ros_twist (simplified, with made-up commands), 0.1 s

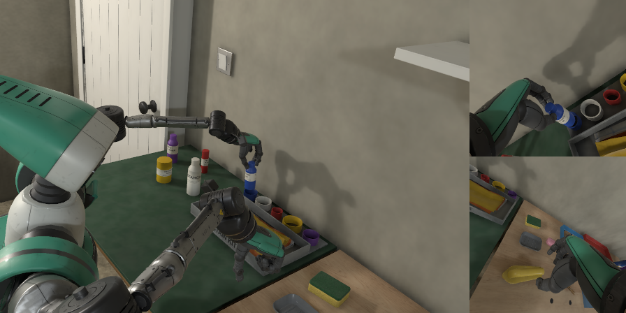R 460 -149 219, 0 0 -100, 98 19 0, 38, tips 15 10 124, 15 83 125, 6 43 75, -10 40 66, -21 39 59. L 634 462 147, 22 9 -97, -90 -37 -24, 16, tips 15 -28 125, 23 -60 125, 6 -57 126, -10 -42 56, -22 -42 51. Base. Camera 170 -845 850, 26 86 -44, 96 -24 11

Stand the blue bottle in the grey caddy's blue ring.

right_twist: {linear: {x: 0.000, y: 0.000, z: 0.000}, angular: {x: 0.00, y: 0.00, z: 0.00}}
right_gripper: {position: 0.037}
right_thumb: {thumb_x: 0.000, thumb_y: 0.000, thumb_z: 0.000}
right_index: {index_x: 0.000, index_y: 0.000, index_z: 0.000}
right_middle: {middle_x: 0.000, middle_y: 0.000, middle_z: 0.000}
right_ring: {ring_x: 0.000, ring_y: 0.000, ring_z: 0.000}
right_little: {little_x: 0.000, little_y: 0.000, little_z: 0.000}
left_twist: {linear: {x: 0.029, y: 0.002, z: -0.009}, angular: {x: 0.00, y: 0.00, z: 0.00}}
left_gripper: {position: 0.001}
left_thumb: {thumb_x: 0.000, thumb_y: 0.000, thumb_z: 0.000}
left_index: {index_x: 0.000, index_y: 0.000, index_z: 0.000}
left_middle: {middle_x: 0.000, middle_y: 0.000, middle_z: 0.000}
left_ring: {ring_x: 0.000, ring_y: 0.000, ring_z: 0.000}
left_little: {little_x: 0.000, little_y: 0.000, little_z: 0.000}
cmd_vel: {linear: {x: 0.000, y: 0.000}, angular: {z: 0.00}}
